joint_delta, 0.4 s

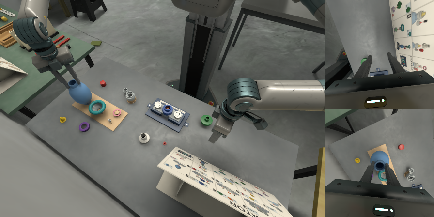R joints 72 55 -84 99 -102 83 -15, 594 -359 163, 0 0 -100, -87 50 0, 39. L joints 62 59 -85 124 -113 82 -25, 459 302 122, 0 0 -100, 100 0 0, 60. Torso joints 760. Base. Camera 767 260 713, -43 -29 -86, -53 85 -2

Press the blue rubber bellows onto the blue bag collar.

R544504521540535557525490 B500500500
